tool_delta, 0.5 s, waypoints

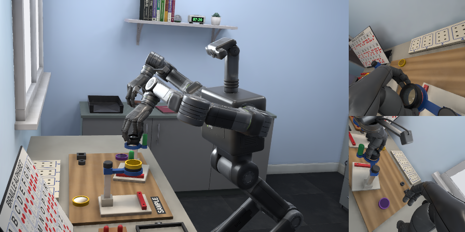R -141 410 1752, -1 100 0, -71 0 -70, 40, tips 15 19 124, 24 74 125, 6 74 125, -10 40 66, -21 39 60. L -131 486 1489, 0 100 0, 65 0 76, 52, tips 15 -12 124, 24 -79 125, 6 -79 125, -10 -42 56, -22 -42 51. Base. Camera 669, 2 25 97, 100 -7 0

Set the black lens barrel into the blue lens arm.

R500500500t500500500m500500500r500500500l500500500 L500497508501501500485t501488499i499507499m500506499r500501501l500500500 B500500500
